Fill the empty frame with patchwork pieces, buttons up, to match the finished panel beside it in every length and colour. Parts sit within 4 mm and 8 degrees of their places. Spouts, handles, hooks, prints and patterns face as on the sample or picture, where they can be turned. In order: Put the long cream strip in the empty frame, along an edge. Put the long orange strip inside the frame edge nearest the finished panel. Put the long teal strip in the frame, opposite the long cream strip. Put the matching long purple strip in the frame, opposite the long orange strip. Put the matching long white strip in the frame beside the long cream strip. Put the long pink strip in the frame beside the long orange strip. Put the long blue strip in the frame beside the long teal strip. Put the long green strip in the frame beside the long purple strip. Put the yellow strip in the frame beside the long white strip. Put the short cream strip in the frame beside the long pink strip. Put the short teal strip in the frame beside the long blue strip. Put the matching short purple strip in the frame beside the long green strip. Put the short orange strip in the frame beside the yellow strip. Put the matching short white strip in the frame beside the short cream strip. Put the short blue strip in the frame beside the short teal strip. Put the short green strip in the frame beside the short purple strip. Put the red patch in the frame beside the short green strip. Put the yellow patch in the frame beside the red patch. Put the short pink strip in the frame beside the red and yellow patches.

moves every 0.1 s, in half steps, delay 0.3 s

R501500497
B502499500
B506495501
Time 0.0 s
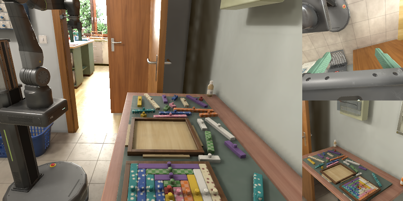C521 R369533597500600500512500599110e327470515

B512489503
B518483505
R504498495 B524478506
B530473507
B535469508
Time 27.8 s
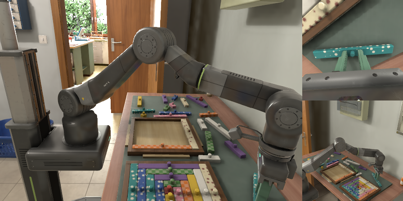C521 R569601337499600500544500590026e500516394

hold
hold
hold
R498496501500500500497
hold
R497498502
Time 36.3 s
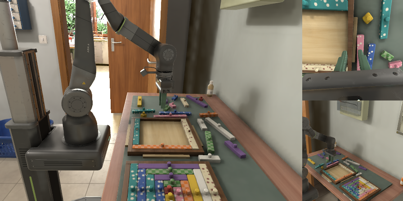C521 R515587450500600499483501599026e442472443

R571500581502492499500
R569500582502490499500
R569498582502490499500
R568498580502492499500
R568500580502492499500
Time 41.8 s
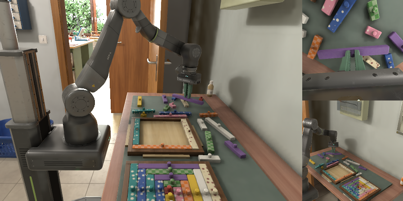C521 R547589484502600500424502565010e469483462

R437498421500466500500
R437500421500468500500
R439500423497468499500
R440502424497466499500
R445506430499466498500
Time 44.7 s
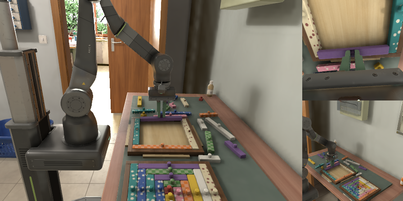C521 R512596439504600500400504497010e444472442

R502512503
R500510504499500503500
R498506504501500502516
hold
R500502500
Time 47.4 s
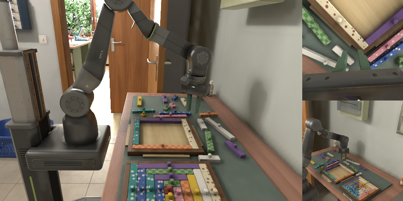C521 R547587435500600500422500562026e468480442

R565502491499536498500
R558506491500536500500
R549510491502534499500
R535512495501528497500
R520512497499520498500
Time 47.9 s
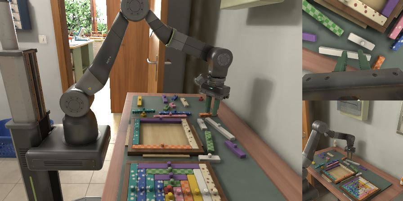C521 R566588433500600500448500585026e483488442

R506508499500510500500
hold
hold
hold
hold
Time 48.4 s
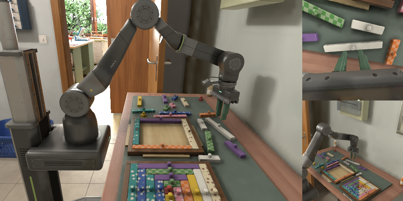C521 R574591431500600500469500595026e491494442

hold
hold
R497498502
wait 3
R497514499
R497530499
R499536498
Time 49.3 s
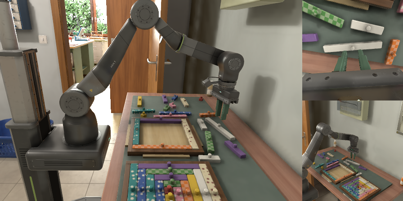C521 R574591431500600500469500595026e491493442

R499534498
R497526499
R498518501
R498508501
hold
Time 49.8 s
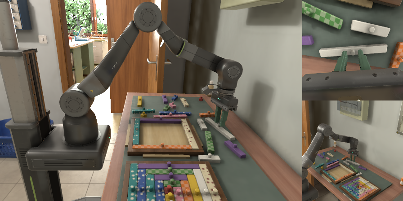C521 R574599431500600500469500595026e493496442

hold
R497498499499500498482
hold
R498498501
hold
hold
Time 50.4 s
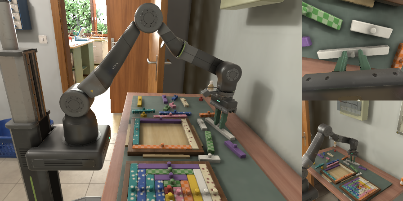C521 R574601431500600500469500595026e494496442

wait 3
R497490499
R497480499
R498468501
R496462500500502500500
R484462493500504500500
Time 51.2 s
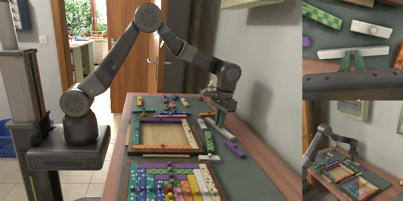C521 R574600431500600500469500595010e494496442

R467468488498508501500
R445476480498512501500
R427482472497512499500
R416488467497514499500
R411494466497514499500
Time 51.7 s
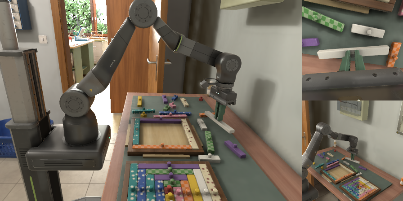C521 R571592430500600499472501596010e488491441

R411500466497514499500
R412502467498514501500
R420504469498514501500
R430508475497514499500
R451510481497512499500
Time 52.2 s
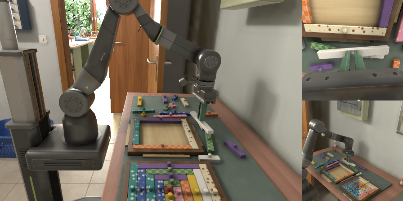C521 R548589421501600497484503599010e471481438

R469508488498508501500
R485506495
hold
hold
hold
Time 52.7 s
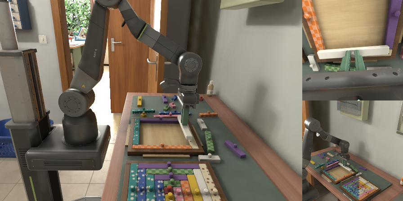C521 R532592415501600495496505600010e461477436

R498506501
R498514501
R498518501
R498516501
R498510504
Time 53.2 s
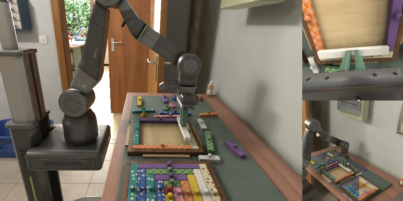C521 R532593415500600495496505600010e462477436

R499504506
R498504504502498499500
R498508501506498499500
R499510498507500500500
R502512499506500501500
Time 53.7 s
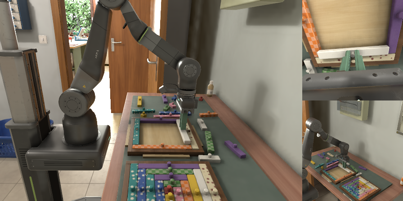C521 R532596415500600495496505600010e464478436

R503510498
R502506499502500499516
hold
R500500500500500500500
hold
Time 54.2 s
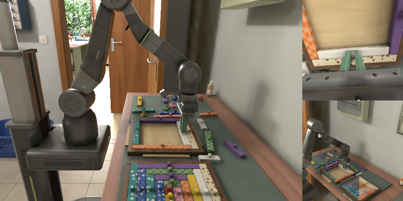C521 R533599415500600500495500600010e466479435

hold
R498500501
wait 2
R498482501
R497466502500502500500
R494458506500510500500
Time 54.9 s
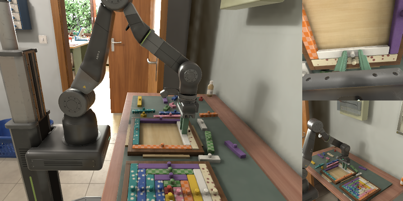C521 R533600415500600500495500600026e467479435

R496458512500518500500
R495464522500526500500
R492474529500532500500
R491482531500536500500
R490490534500536500500
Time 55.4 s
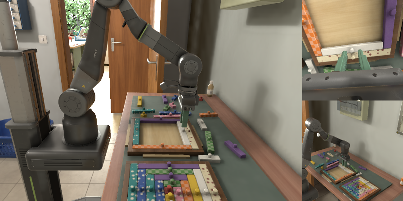C521 R533591416500600500503500600026e461477436

R491496536500534500500
R490498534500534500500
R490500534502534499500
R490500534502536499500
R491500536500536500500
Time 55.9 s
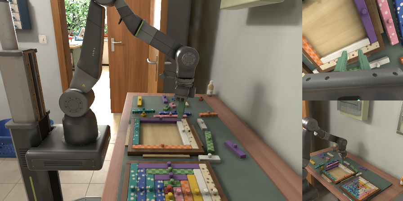C521 R531587425500600500535500594026e456475439

R491498536500534500500
R490498534500534500500
R490498534500536500500
R490500534500536500500
R490500534502534499500
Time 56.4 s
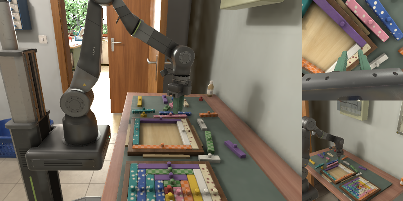C521 R529587435500600500564500577026e454474441

R490500534502534499500
R490498534500534500500
R490500534500534500500
R490504534500536500500
R491508531502536499500
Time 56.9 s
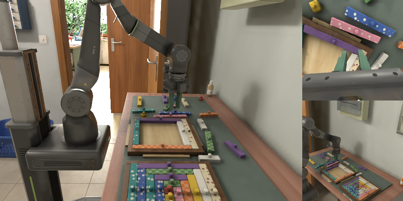C521 R526587444500600500586500551026e452474444

R492510526502534499500
R494514518501528502500
R497514511501520502500
R499508506
hold
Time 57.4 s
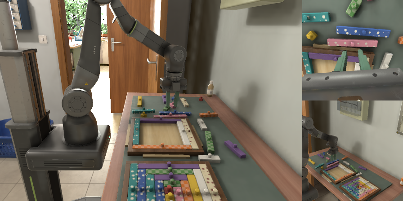C521 R524589453501600500598499519026e451474446

hold
hold
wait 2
R501500497
hold
hold
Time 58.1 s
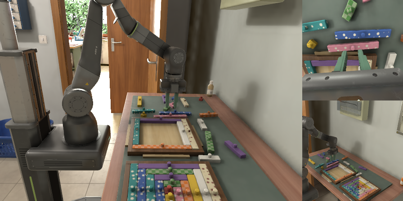C521 R524591455500600500599500511026e452474447

hold
R497514499
R497530499
R500536500
R500536500
R497528499
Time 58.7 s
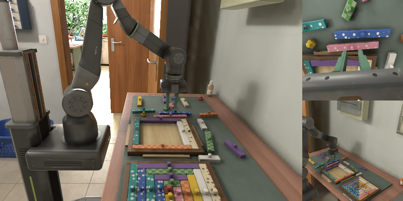C521 R524592455500600500599500511026e453475447

R497518499
hold
hold
R497500499499500498482
hold
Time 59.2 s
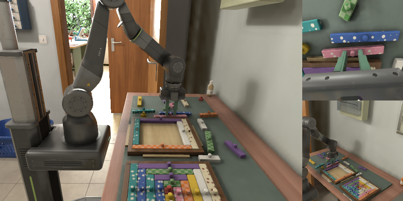C521 R524601455500600500599500511026e459477449

hold
R499498498
hold
hold
R500490500
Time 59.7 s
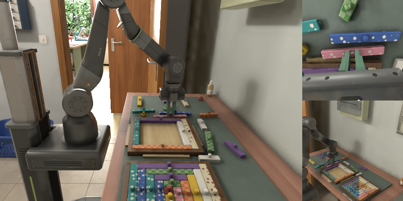C521 R524601455500600500599500511010e459477450

R500480500
R497470499
R497462495
R494464483501502502500
R490468464
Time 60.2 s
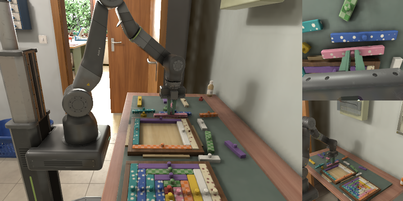C521 R524598455500600500599500511010e458476449

R486476438499502503500
R480484418499502503500
R477490406499504503500
R475494398
R474498396499502503500
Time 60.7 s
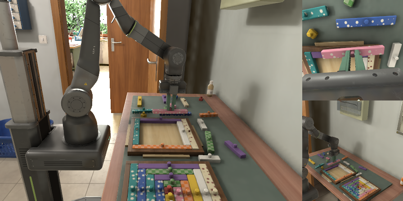C521 R522590444499600500600501509010e451474444

R475500398499504503500
R477500397
R476502400497502502500
R477506409498502504500
R481510423499502503500
